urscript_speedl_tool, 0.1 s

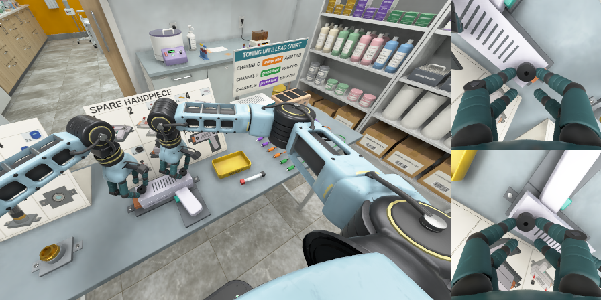R -161 454 348, -6 100 2, -37 0 -93, 25, tips 18 -20 131, 19 21 131, -19 20 131, -19 -21 131. L -281 457 280, 6 100 -2, -28 0 -96, 25, tips 19 20 131, 19 -21 131, -19 -21 131, -19 21 131. Base. Camera 535, 0 72 70, 100 0 0

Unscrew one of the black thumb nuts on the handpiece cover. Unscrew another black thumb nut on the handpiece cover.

speedl(in_tool([-0.006, 0.011, 0.002, -0.02, 0.00, -0.28]), a=5) # right
rq_move(240) # right
set_thumb([0.000, 0.033, 0.000]) # right
set_index([0.000, -0.033, 0.000]) # right
set_middle([0.000, -0.028, 0.006]) # right
set_ring([0.000, 0.041, -0.004]) # right
speedl(in_tool([0.004, 0.010, 0.001, 0.02, 0.00, -0.28]), a=5) # left
rq_move(214) # left
set_thumb([0.000, -0.032, 0.000]) # left
set_index([0.000, 0.022, 0.000]) # left
set_middle([0.000, 0.028, 0.000]) # left
set_ring([0.000, -0.027, 0.000]) # left
set_base([0.000, 0.000, 0.00])
